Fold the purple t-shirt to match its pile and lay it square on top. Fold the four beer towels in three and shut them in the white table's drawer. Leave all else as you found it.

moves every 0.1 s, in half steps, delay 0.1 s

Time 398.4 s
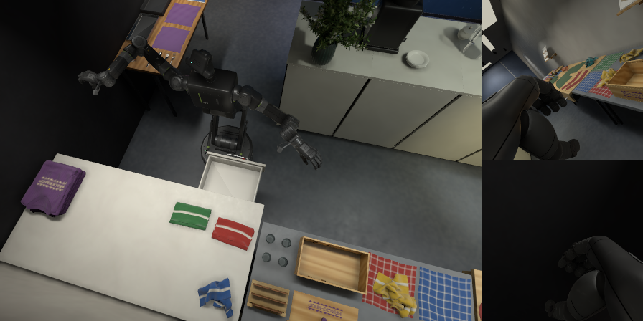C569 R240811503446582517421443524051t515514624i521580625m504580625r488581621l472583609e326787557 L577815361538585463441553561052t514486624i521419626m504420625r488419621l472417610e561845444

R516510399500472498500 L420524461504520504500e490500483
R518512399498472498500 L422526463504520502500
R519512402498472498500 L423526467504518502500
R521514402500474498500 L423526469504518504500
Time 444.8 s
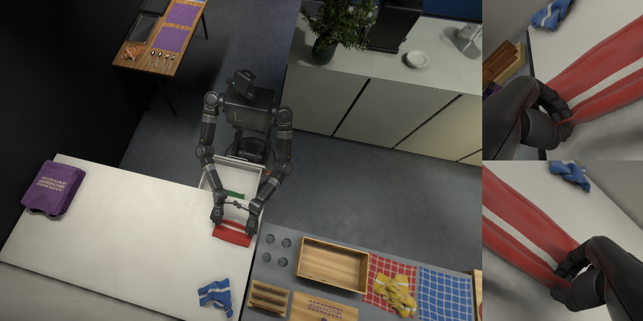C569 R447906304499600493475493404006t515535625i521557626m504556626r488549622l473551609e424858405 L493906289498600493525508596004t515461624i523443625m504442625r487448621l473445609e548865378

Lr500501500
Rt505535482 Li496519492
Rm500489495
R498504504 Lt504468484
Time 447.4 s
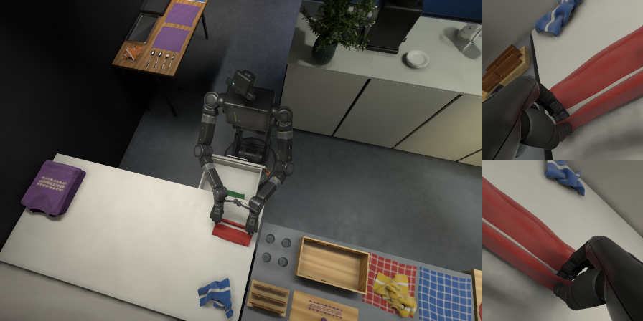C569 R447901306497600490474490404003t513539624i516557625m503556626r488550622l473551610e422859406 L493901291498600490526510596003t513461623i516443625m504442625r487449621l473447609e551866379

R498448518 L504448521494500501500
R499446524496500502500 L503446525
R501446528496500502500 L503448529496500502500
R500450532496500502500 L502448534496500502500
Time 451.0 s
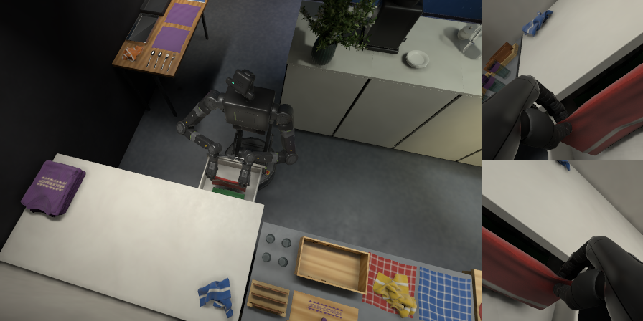C569 R436904377496599485474485405003t513539624i516557625m503556626r488550622l473551610e384873459 L482904364497599485526515595003t514460623i516443625m504442625r487449621l473447609e563888407

R502530502 L502530502502500500500
R500522500502500498500 L502522500
R500514500 L502514498
R500506500 L502508500502500498500
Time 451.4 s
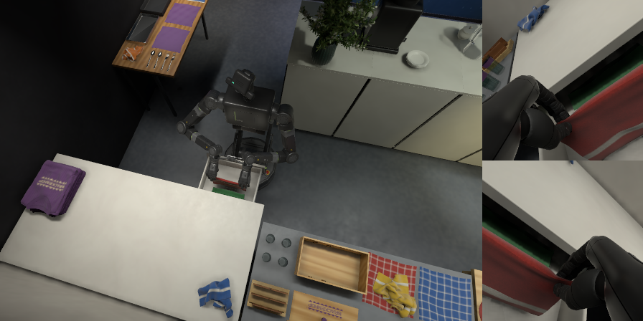C569 R436910377496599487474486404003t513539624i516557625m503556626r488550622l473551610e385874460 L482910365496599486526514596003t514460623i516443625m504442625r487449621l473447609e565889409

L502502500
L500498498500500500500
hold
L502498500
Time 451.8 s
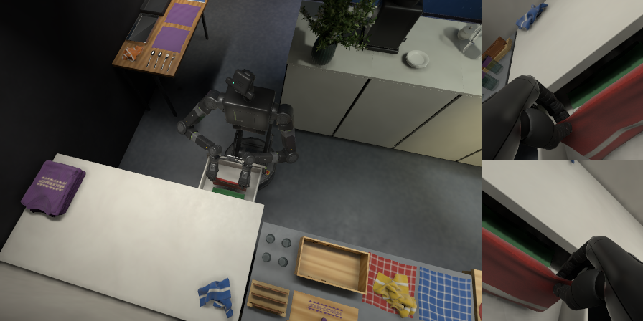C569 R436910377496599487474486404003t513539624i516557625m503556626r488550622l473551610e385874460 L482911365497599487526514596003t514461623i516443625m504442625r487449621l473447609e565889410

hold
hold
hold
hold
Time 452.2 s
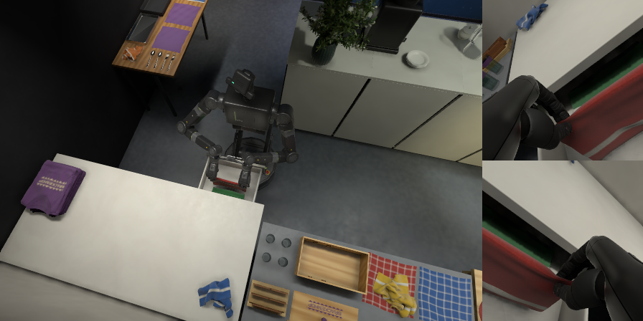C569 R436910377496599487474486404003t513539624i516557625m503556626r488550622l473551610e385874460 L482911365497599487526514596003t514461623i516443625m504442625r487449621l473447609e565889410

hold
hold
hold
hold
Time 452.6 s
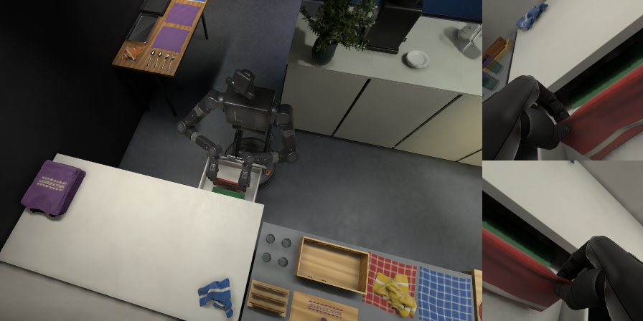C569 R436910377496599487474486404003t513539624i516557625m503556626r488550622l473551610e385874460 L482911365497599487526514596003t514461623i516443625m504442625r487449621l473447609e565889410

hold
hold
hold
hold
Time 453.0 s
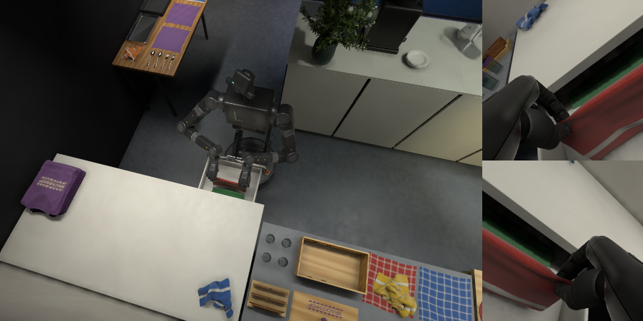C569 R436910377496599487474486404003t513539624i516557625m503556626r488550622l473551610e385874460 L482911365497599487526514596003t514461623i516443625m504442625r487449621l473447609e565889410

hold
hold
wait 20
R500502496 L500502496
R499508492502500500500 L499506494
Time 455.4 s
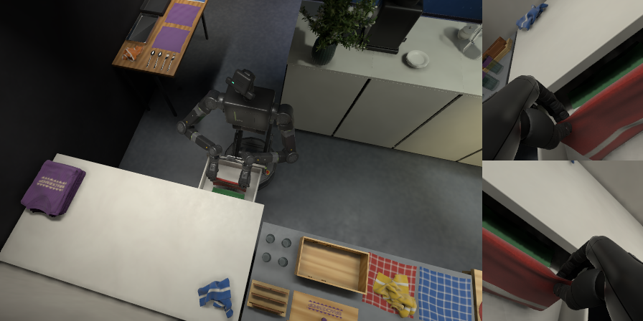C569 R436910377496599487474486404003t513539624i516557625m503556626r488550622l473551610e385874460 L482911365497599487526514596003t514461623i516443625m504442625r487449621l473447609e565889410

R499512490 L497510492502500500500
R499516492504500498500 L499514494504500500500
R502518504506498499500 L502518504504500500500
R504520515506500499500 L504522515506500499500
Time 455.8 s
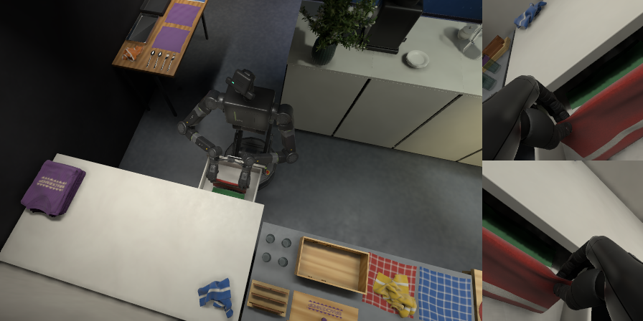C569 R435913376497599489474488404003t513539624i516557625m503556626r488550622l473551610e386875460 L482913363497599488526512596003t514461623i516443625m504442625r487449621l473447609e565889410

R507518523508500497500 L507518523508500497500
R509514525510500497500 L507514525510500497500
R507510527512500497500 L509510527512500497500t506468483
R509510527515500496500 L509510527515500496500
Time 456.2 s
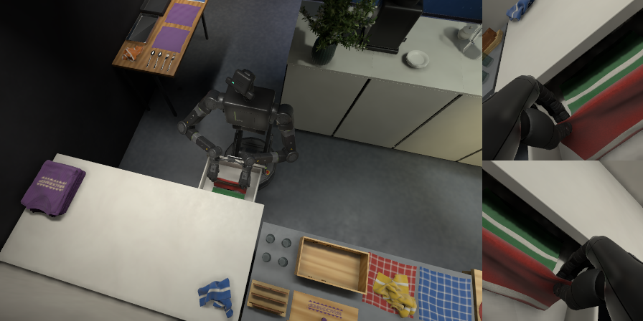C569 R436917380498600495474494404003t513539624i516557625m503556626r488550622l473551610e386875461 L483917368498600494526507596003t514461624i516443625m504442625r487449621l473447609e565890412

R509510527515500496500 L509510527515500496500e502500502
R507510527512500497500 L507510525512500497500e502500502
R507514527512500497500 L509512525512500497500
R509516525512500497500 L509516525512500497500
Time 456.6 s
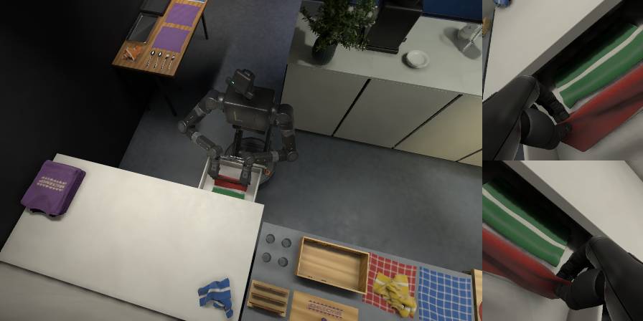C569 R438919386501600504474504403003t513539624i516557625m503556626r488550622l473551610e386875462 L485919374501600503526497596003t514461624i516443625m504442625r487449621l473447609e566890413

R509518523510500497500 L507518525512500497500
R507520523510500497500e498498504 L507520523510500497500
R505522523510500497500 L508522521510500497500
R506522519510500497500 L508524519510500497500
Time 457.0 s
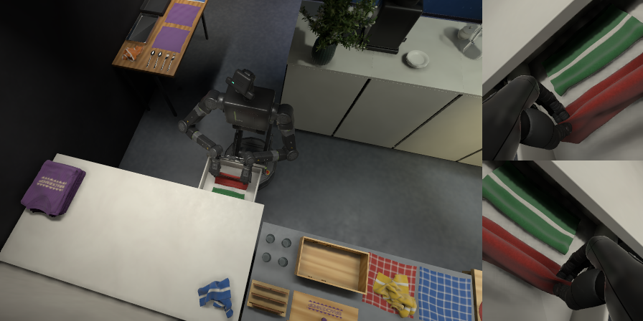C569 R440923392503599512474512404003t513538624i516557625m503556626r488550622l473551610e386876464 L486923379503599511526488596003t514461624i516443625m504442625r487449621l473447609e566891416

R506524519510500497500 L506524519510500497500
R506524519510500497500 L506526519508500497500
R506526517508500497500 L504526517508500497500
R505528513508500497500 L505528513508500497500
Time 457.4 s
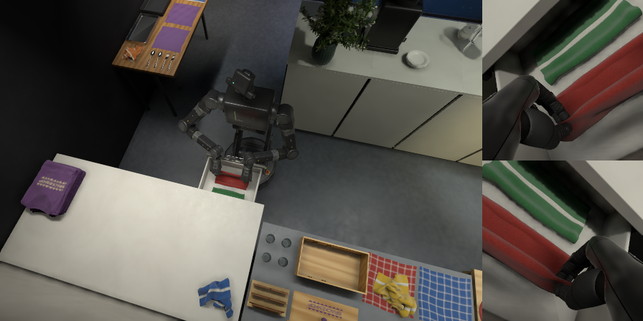C569 R441929396505598519475520405003t513538624i516557625m503556625r488550622l473551610e386876465 L487929384505598518526481595003t514461624i516443625m504442625r487449621l473447609e567892418

R503530510508502499500 L505528511508500497500
R503528510508500499500 L505530509508500499500
R503526508506500499500 L503526506506500499500
R502522504504500498500 L504522504504500498500
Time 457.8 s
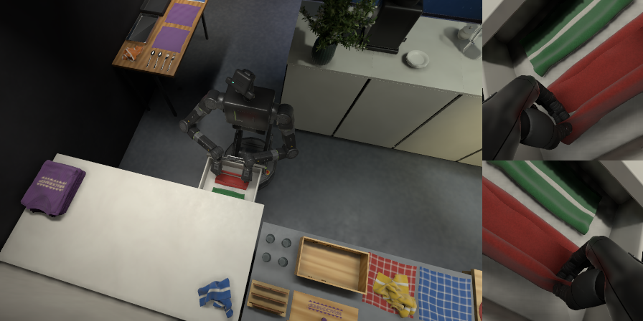C569 R441935399506597524475525407003t513538624i516557625m503555625r488550622l473551610e388878466 L488935387506597524525475594003t514461624i516443625m504443625r487449621l473447609e567893420

R500516502 L502516502
R502510500502500500500 L502512500502500500500
R500506500 L500506500
hold
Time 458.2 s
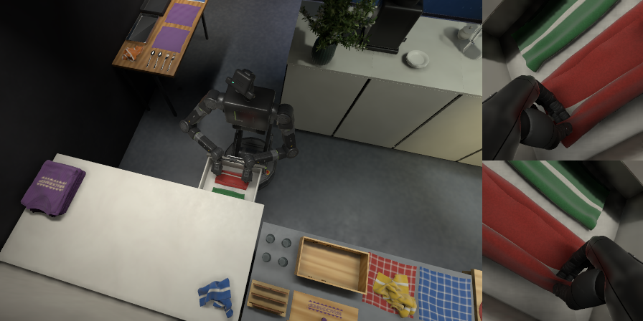C569 R442938400507596527475527407003t513538624i516557625m503555625r488550622l473551610e388878466 L488939388507596526525473593003t514461624i516443625m504443625r487449621l473447609e567893421

Ri503480492
hold
L502500498
Rt505530486i504482493m502491496r500502500l499502500 Lt505471486i503518493m500508497r500498501l499498501
Rt503513495i504493497m501501499r500508500l498508500 Lt503489495i503507497m500500499r500491501l499492501
R502498498t501493500i503509500m501512500r499520501l499517501 Lt501509500i503492500m500490500r500483501l499483500
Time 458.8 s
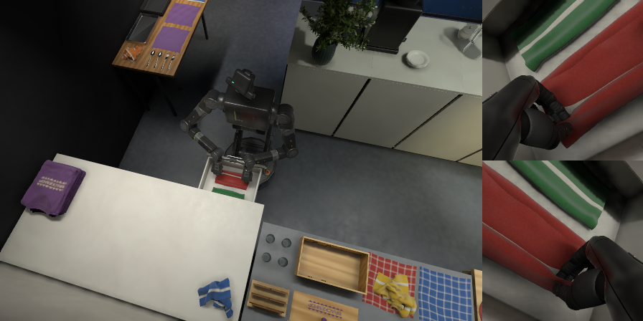C569 R442939400507596527475528407003t514538624i518557625m503555625r488550622l473551610e389878466 L488939388507596526525473593003t514461624i517443625m504442625r487449621l473447609e567893421

R502496498502500498500t500485500i500514500m500512499r500515500l500518500 L500498500502500500500t501516501i503486500m500487500r500482500l500483500
Rt500483500i500514500m500514500r501508499l501511500 Lt501518501i503485500m500487500
R500496500m500507500r500506499l501507499 L500496500502500498500i502487500m500490500l501494500
R502498500t500496500i500505499l501504499 Lt500504500i502491500m499494501
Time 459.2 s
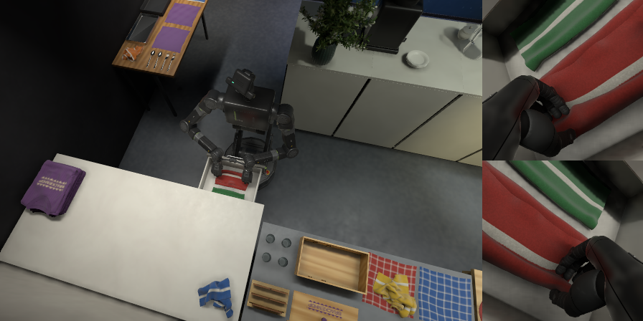C569 R442938400507596528475528407027t515526624i521568625m504568625r488566622l472569610e388878466 L488939388507596527525472593028t515475624i521432625m504431625r487430622l472429610e567893421

R502498500i500503500 Lt500499500
R502498500502500498500t500501500 L502498498502500500500
Rt500501500 Li500498501m500500501
R500498498i501500500 Li500499501m500501500
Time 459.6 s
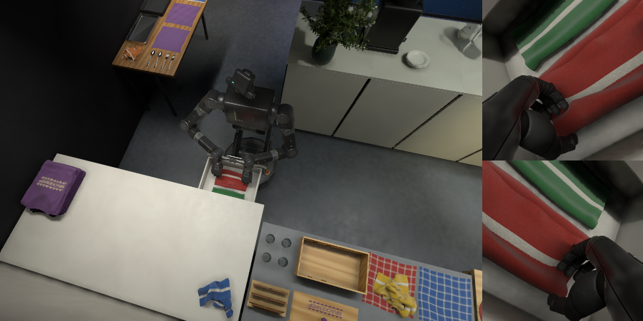C569 R442938400508596528475529408036t515522624i521573625m504571625r487571622l473573609e388878466 L488938388508596528525471592037t515478624i522426625m504425625r487429622l473426610e567893420

Ri500499500 L500500500i500500501m500502500
Li500501501
Ri500499500 Li499501500m500502500
Ri500498500 Li499502500m500502500
Lm500502500
Li500501500
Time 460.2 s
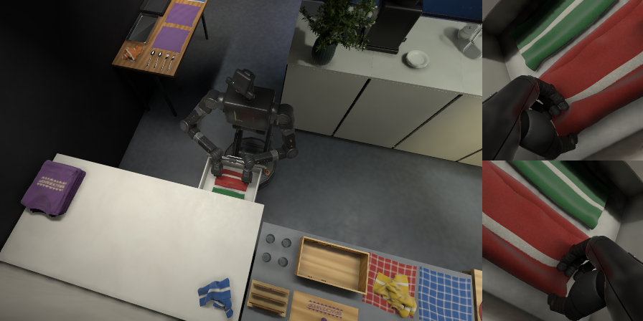C569 R442938400508596528475530408034t515522624i521571625m504571625r487571622l473573609e388878466 L488938388508596528525471592034t516478624i521428626m504428626r487429622l473426610e567893420

R502500498 L502502498i500501500m500501500
hold
R502500498 L502502498
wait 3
R500492498 L500494500
R500484500 L500486500
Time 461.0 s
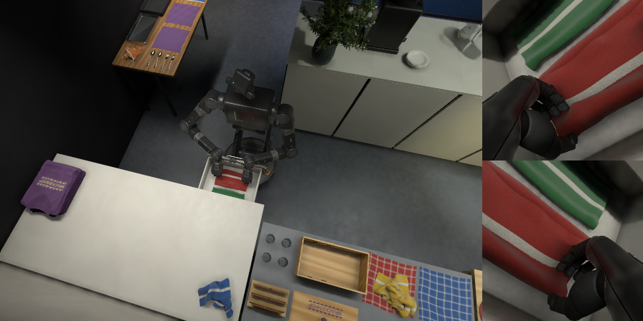C569 R442938400508596528475530408034t515522624i521571625m504571625r487571622l473573609e389878466 L489938388508596528525471592033t516478624i521429626m504429625r487429622l473426610e567893420

R500476500500500502500 L500474500m501500499e497498488
R500468500 L498466498e496496485
R498458498498500502500 L498458496m500499500e494496485
R498452496496500502500 L498452496498498500500e493496487
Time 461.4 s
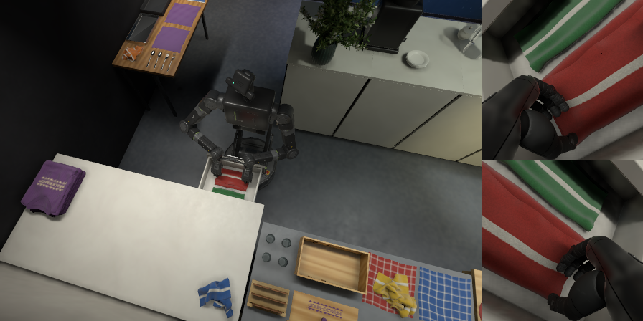C569 R442934400507596528475529408034t515522624i521571625m504571625r487571622l473573609e388878465 L489934388508596528525471592033t515478624i521429626m505429625r487429622l473426610e566893419

R497450492494500501500 L499450492494498501500m499500501
R498450486492500503500 L497450488490500503500
R498450484492500503500e490490485 L496452483490502503500
R498450484490500503500e490488485 L496452483490500503500
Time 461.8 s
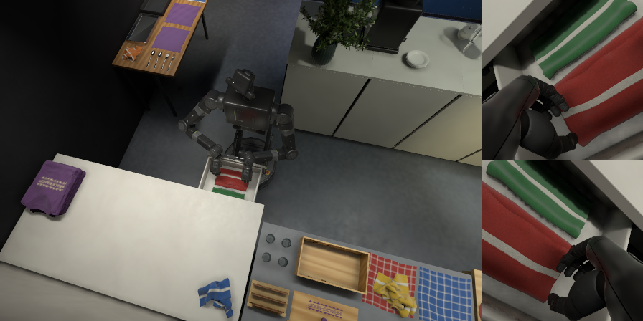C569 R441924398506597524475524406034t515522624i521571625m504571625r487571622l473573609e386876464 L488924386506597524524475594033t515478624i521429626m504429626r487429622l473426610e565892416

R496452481490500503500 L496452481490500503500
R494454481490500503500 L494452479490500503500
R495454477492500503500 L495454477492500503500
R495456477492500503500 L495456477492500503500
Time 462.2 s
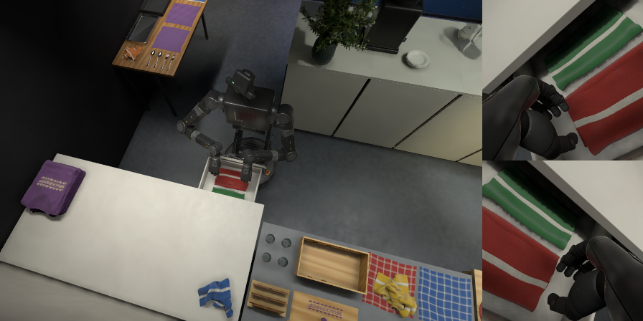C569 R440914394504599516474517405034t515522624i521571625m504571625r487571622l473573609e384874461 L487914382505599516525483595033t515478624i521429626m504429626r487429622l473426610e563891412

R497462477492500503500 L495462477492500501500
R496468481492500501500 L494468479492500501500
R498476484494500501500 L498476486494500501500
R499482488 L499482490496500502500
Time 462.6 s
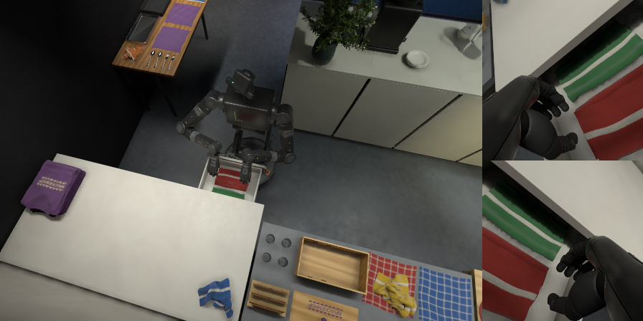C569 R439906390503599510474510404034t515522624i521571625m504571625r487571622l473573609e384872457 L485906377503599511525489596033t515478624i521429626m504429626r487429622l473426610e561889408

R501490494
hold
hold
R498490496498500502500t500497500i500504500m500504500r500504500l500504500 L503490494t500502500i500498500m500497500r500497500l499498500
